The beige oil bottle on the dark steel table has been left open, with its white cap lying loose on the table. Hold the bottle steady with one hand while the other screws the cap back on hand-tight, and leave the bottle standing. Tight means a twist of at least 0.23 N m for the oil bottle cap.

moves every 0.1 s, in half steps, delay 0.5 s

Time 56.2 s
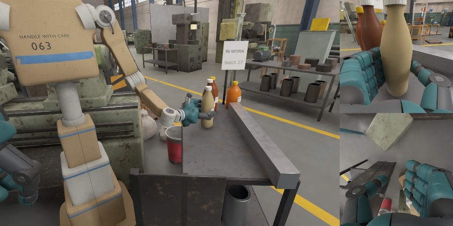C525 R418565310512599502401512501046t500462680i543534684m514534684r486534684l457534684e357509373 L546604490581514557557500418063t500547680i543458683m514458683r486457683l457458683e443563512

L496494502
hold
hold
hold
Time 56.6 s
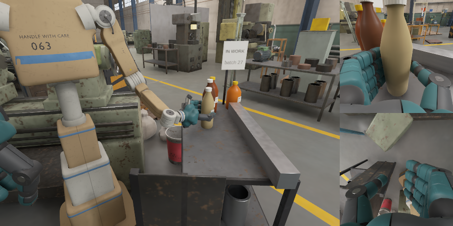C525 R418565310512599502401512501046t500462680i543534684m514534684r486534684l457534684e357509373 L546606490581514557557500418063t500547680i543458683m514458683r486457683l457458683e443563511

hold
hold
L497496500500500497500t500485498i500505500m500506499r500506499l500506499
Lt500496500i500502500m500502500r500502500l500502500
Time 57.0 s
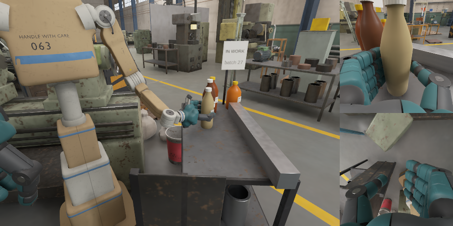C525 R418565310512599502401512501046t500462680i543534684m514534684r486534684l457534684e357509373 L546606490581515557557500418063t500547680i543458683m514458683r486457683l457458683e443563511

Lt500501500i500499500m500499500r500499500l500499500
Lt500501500i500499500m500499500r500499500l500499500
Lt500502500i500498500m500498500r500498500l500498500
Lt500502500i500497500m500497500r500497500l500497500
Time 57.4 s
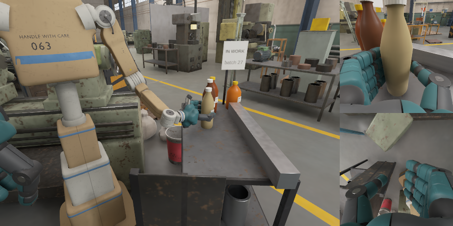C525 R418565310512599502401512501046t500462680i543534684m514534684r486534684l457534684e357509373 L546606490581514557557500418064t500547680i543457683m514457683r486457683l457457683e443563511

L496494502t500506500i500494500m500493500r500493500l500494500
Lt500511500i500489500m500488500r500488500l500489500
Lt500509500m500491500r500490500
Lm500494500r500494500
